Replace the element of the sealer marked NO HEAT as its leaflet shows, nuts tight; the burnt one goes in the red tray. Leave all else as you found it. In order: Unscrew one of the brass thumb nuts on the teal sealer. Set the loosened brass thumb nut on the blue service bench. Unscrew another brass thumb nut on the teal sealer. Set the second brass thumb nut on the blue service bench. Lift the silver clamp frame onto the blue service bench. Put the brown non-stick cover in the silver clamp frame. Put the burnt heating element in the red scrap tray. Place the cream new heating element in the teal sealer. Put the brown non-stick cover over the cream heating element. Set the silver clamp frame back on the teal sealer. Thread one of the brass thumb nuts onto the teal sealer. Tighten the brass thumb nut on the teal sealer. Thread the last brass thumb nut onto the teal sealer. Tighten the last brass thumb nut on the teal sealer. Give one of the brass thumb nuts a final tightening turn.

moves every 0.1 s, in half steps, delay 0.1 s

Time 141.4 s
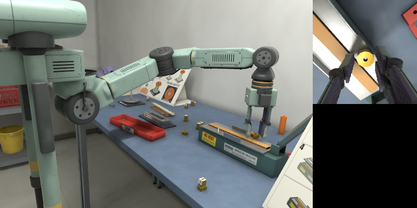C516 R586576440500600500597500474034e507525483

R500500500501612498500
R500500500501608498500
R500500500500610500500
R500502500500612500500
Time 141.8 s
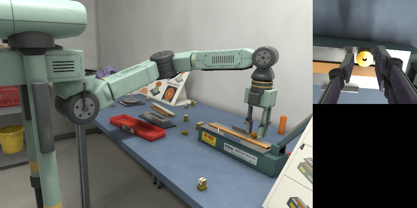C516 R586576440500600500545499411034e508528484

R500500500500610500500
R500500500502608501500
R500500500501612498500
R500500500500610500500
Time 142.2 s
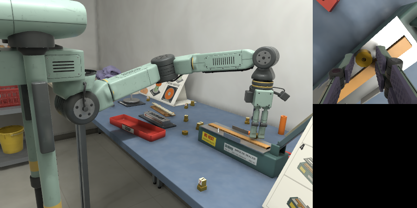C516 R586576439500600500464500407034e509531485

R500500500500612500500
R501500498500602500483
R500500500500568500500
R500500500500524500500
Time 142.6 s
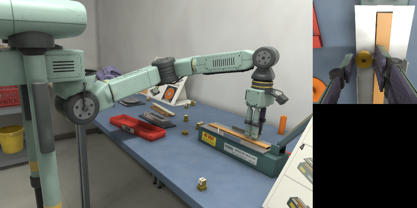C516 R586576440500600500412500452029e509533485

R500500500500506500500
R497500498500496500500
R497500498500454500500e499502502
R497500498499410502500
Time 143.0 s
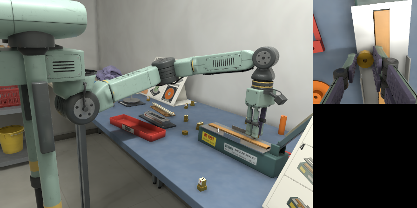C516 R586576440501600500418501443025e509533485

R497500498499390502500
R497500498499388502500
R497500498499388502500
R498500496499386502500
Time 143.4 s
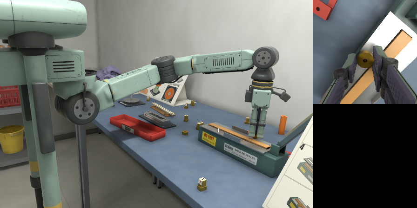C516 R586576440501600500485500401025e509531485

R498500496499384502500
R498500496499386502500
R498500496497386501500
R498500496498386499500
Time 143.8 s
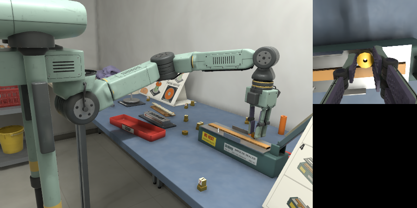C516 R586576440500600500565500424025e508528484

R498500496500388500500
R498500496499384502500
R499500497497386501500
R499500497498388499500e497488498
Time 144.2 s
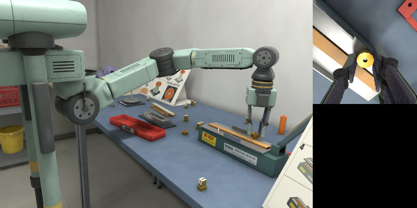C516 R586576440500600500600500498025e507524483

R499500497500388500500
R499498497500396500500
R499494497500436500500
R498492499
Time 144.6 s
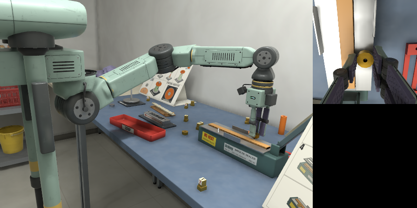C516 R586576440500600501577499563024e506520482

R500494500497498501500
R500496500
R500498500500500500500
hold
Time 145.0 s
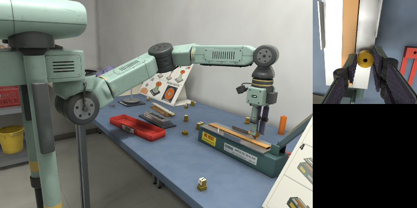C516 R586575440500600500577500564024e506520482

R500498500
R500484500500502500500
R497468501500506500500
R485460505500522500500
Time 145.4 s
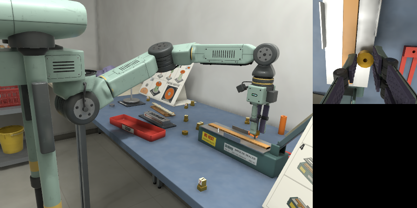C516 R586572440500600500578500562024e506519481

R470462514500538500500
R443476526500556500500
R417492537500572500500e446514574
R404500543499578502500e439534585
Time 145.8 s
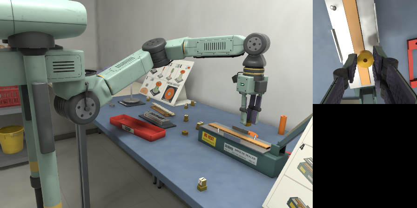C516 R571566446501600500598499519024e497518491

R401500544501580503500e434534579
R402500542501580503500
R402500542501580503500e422514559
R403502545501580503500e418514555
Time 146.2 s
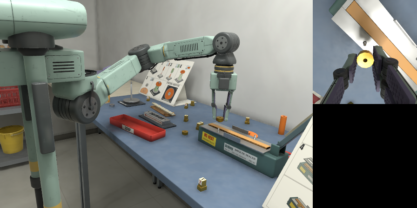C516 R550566455501600500591499459024e480523507

R404502543501578503500
R403508541501582503500e418530547
R409522539499582502500e412520539
R430552532499580502500e424524530
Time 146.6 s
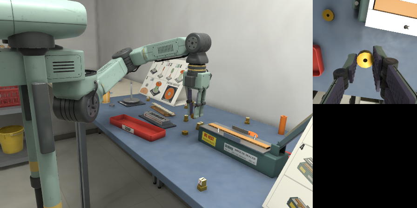C516 R531569463501600500557499418024e461528517

R457580520501572503500
R480594509502560501500
R493588503500546500500
R498568499500530500500
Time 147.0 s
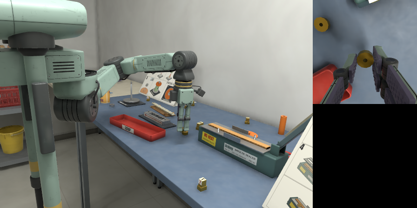C516 R525587466500600500515500401024e455540522

R500546500500518500500
R500530500
R500520500500502500500
R500510500
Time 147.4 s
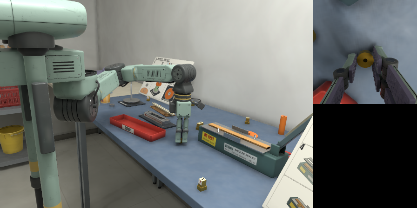C516 R525595466500600500507500400024e456544522

hold
hold
R500502500500500500511
hold
hold
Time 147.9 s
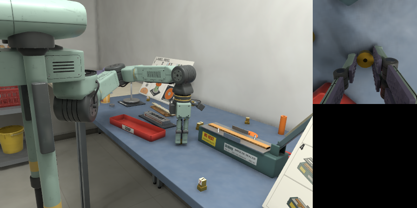C516 R525595466500600500506500400026e456544522

hold
R500500500
hold
R500488500500500500540
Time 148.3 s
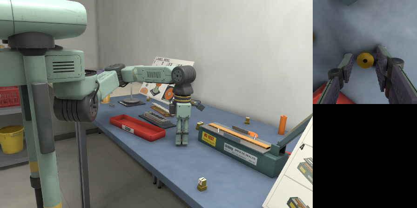C516 R525596466500600500507500400036e456544522

R500464500500504500540
R500438500500510500540
R500416500500518500540e492436490
R507408497500526500540e503430483
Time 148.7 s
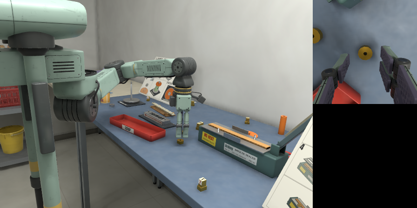C516 R525583466500600500499500400057e455536521

R523408491500534500540
R548426481499542502537
R571458470500544500500
R589480464500546500500
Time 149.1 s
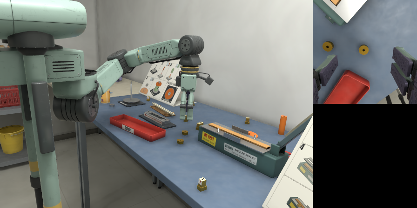C516 R535567462500600500470500405092e466529516

R593494462500544500500
R593500462501542498500
R595502463501542498500
R596504461501544498500e574484443
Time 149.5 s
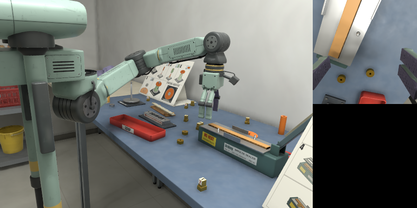C516 R555566454500600499440499420102e486529506

R593506462501544498500e566482440
R576520470499540497500
R545548481499532497500
R520558494501522498497
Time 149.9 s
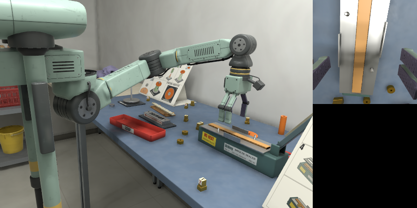C516 R571573447499600500418499442102e498529496

R507548500501512498500
R501536498
R500532500
R500522500498500499479
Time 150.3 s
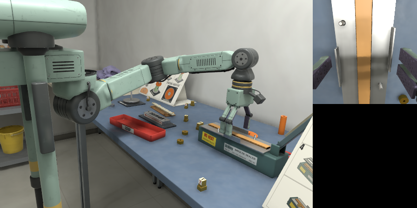C516 R572580447500600500416500445099e499534497

hold
hold
hold
R500502500
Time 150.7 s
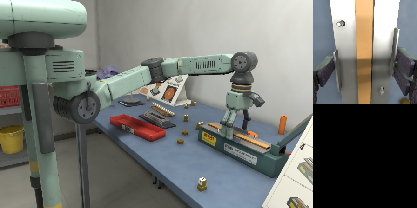C516 R572581447500600499416500445086e498535498

hold
hold
R500502500500500500490
hold
hold
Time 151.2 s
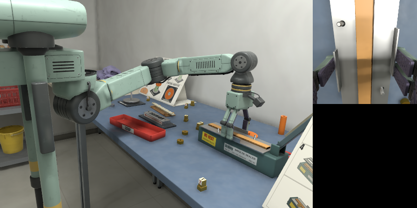C516 R572581447500600499416500445086e498535498

hold
hold
R500488500
R500472500
R500460500
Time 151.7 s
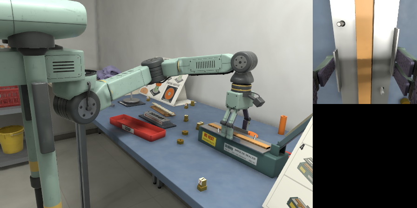C516 R572579447500600499416500445085e498533498

R496454500
R480450494
R458448488
R433466479
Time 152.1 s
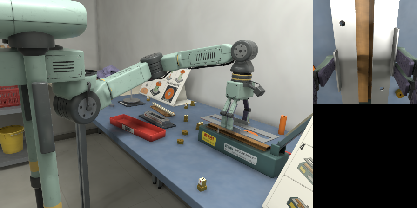C516 R569569446501600499416500445085e496528498

R417488466
R427498444
R441502422
R456520413501502503500
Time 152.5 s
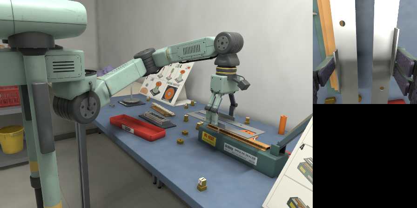C516 R553566437501600500416501445085e492525500

R472540421
R487568446
R496588476
R497596493
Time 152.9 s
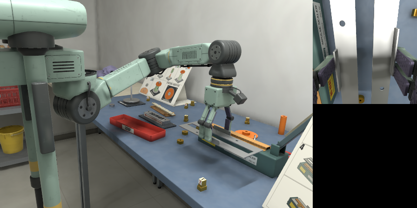C516 R548578422500600500416500446085e498529497

R498586499
R500562500
R502542501
R500528500
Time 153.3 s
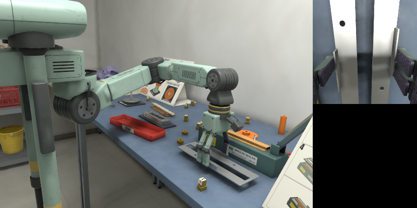C516 R548594422500600500416500446085e499536498

R498520499
R500510500
hold
hold
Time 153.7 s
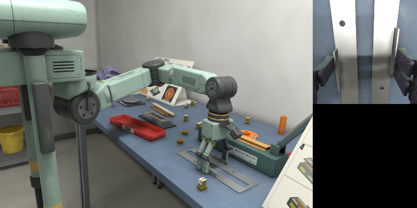C516 R548598422500600500416500446086e499537498

R500502500500500500514
hold
hold
hold
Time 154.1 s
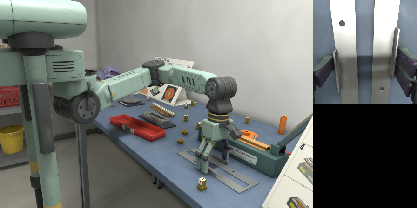C516 R548598422500600500416500446098e499537498

hold
hold
R500486500
R500462500
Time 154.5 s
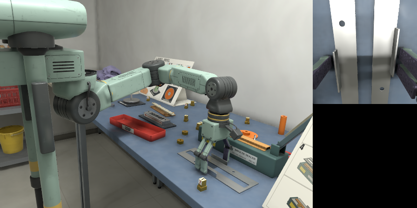C516 R548597422500600500416500446100e499537498

R501440503500500500460
R499424502500500500460e497474493
R502414501500500500460e496466491
R509404501500500500460e499458483
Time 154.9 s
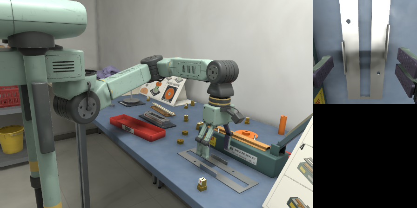C516 R548581422501600499416500446088e498530497

R527412505502500501460
R555430511502498501460
R579452514500498500468
R594474519
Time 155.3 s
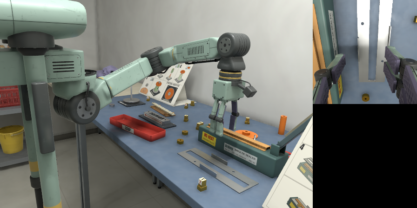C516 R559565424500600499416500445052e501524491

R596488521
R597490519
R582492516
R561496512
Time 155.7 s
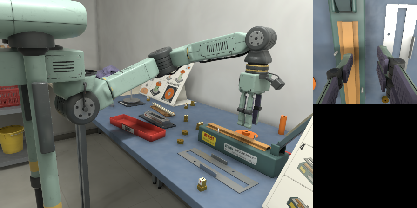C516 R580562429499600499416499445038e509524481

R538498507
R517500503
hold
hold
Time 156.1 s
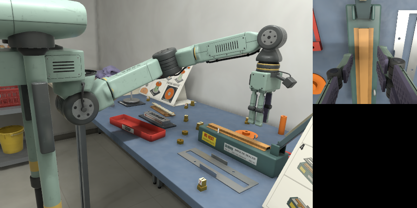C516 R583562429500600500416500445038e511524478

hold
R490512515500500500496
R481524530
R472534544
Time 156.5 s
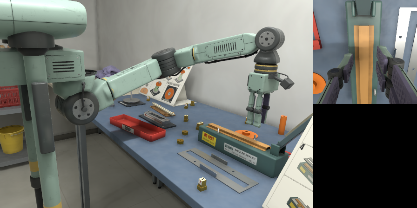C516 R581564433500600500416500445034e508525482

R468538551
R467540552
R472538548
R475534539
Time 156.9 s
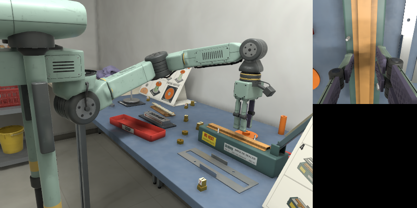C516 R574573444501600500416500445034e501529494

R484530525
R493528512
R498526503
R500516500
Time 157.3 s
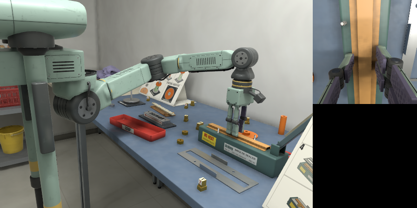C516 R572579447500600500416500445034e498532497

hold
hold
R500500500500500500485
hold
hold
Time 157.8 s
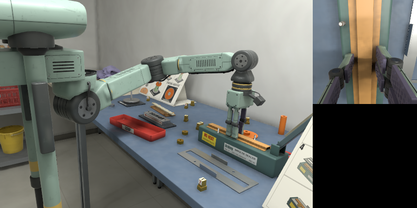C516 R572580447500600500416500445030e498533497

hold
hold
hold
R500500500500500500496
hold
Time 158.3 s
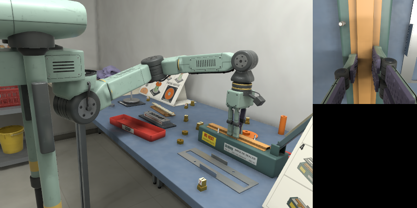C516 R572580447500600500416500445022e498533497

hold
hold
hold
R500484500
R500466500
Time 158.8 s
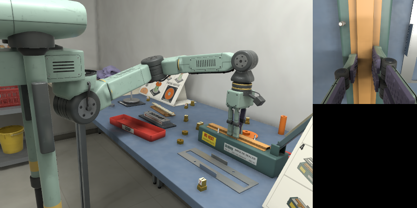C516 R572579447500600500416500445022e498532497

R496446495
R487438487
R464454463
R441478439
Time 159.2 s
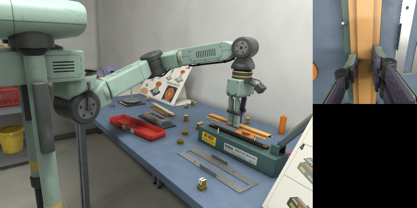C516 R569568443500600500416500445022e497526496

R430494427
R427504425
R432524431
R444548443
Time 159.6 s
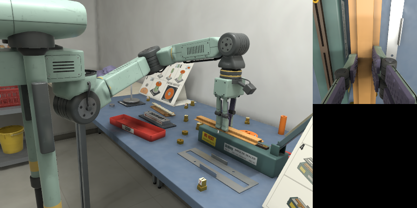C516 R554569428501600500416501445022e496524496

R461572461
R480582480e512542507
R491574492
R499552497
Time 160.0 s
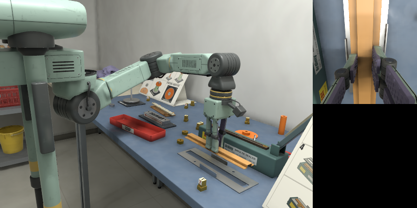C516 R548585422500600500416500445022e498531497

R500528500
hold
hold
hold
hold
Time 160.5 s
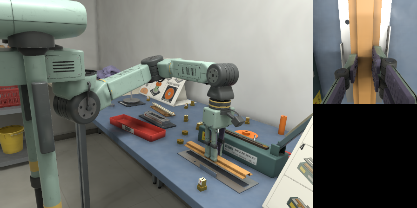C516 R548588422500600500416500445022e498533497

R500514500
R500528500
R500528500
R500520500
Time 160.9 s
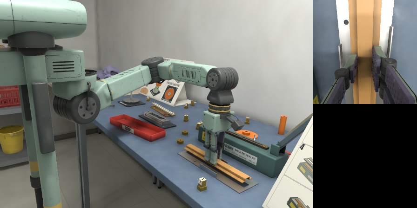C516 R548593422500600500416500445022e499535498

R500516500
R500514500
R500508500
hold
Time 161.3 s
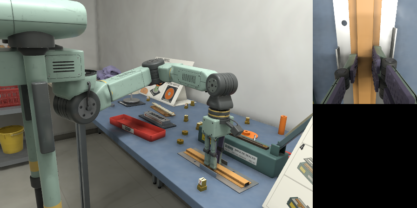C516 R548596422500600500416500445022e499536498

hold
R500502500500502500512
hold
hold
hold
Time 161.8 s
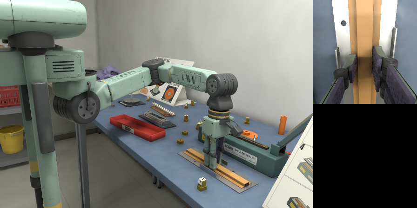C516 R548596422500600500416500446034e499536498

hold
hold
R500486500
R500466500
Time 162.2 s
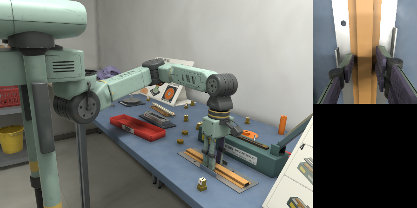C516 R548594422500600500416500446034e499536498

R500442500
R500420500
R506410502
R517408503
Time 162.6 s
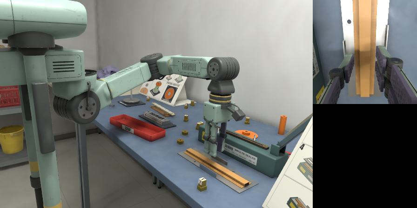C516 R548579422500600500416500446034e497528496

R536422506
R561442512502498501500
R579466517
R591480520
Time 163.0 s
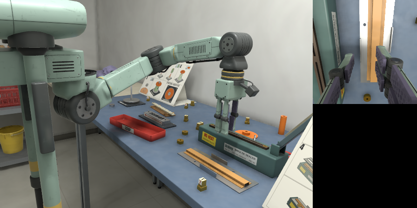C516 R560565425499600500416500445034e501523490

R593490521
R587494520
R573494516
R556496512
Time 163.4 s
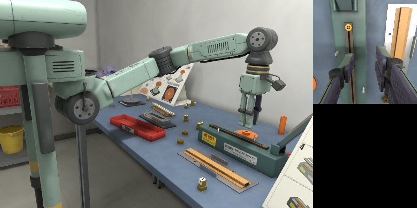C516 R579563429499600500416499445034e508524481

R537500509
hold
hold
R500500500
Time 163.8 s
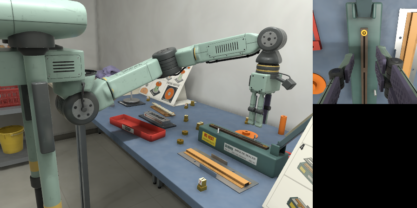C516 R583563430499600500416500445034e510524478

hold
R496506507500500500496
R486518522
R476528537
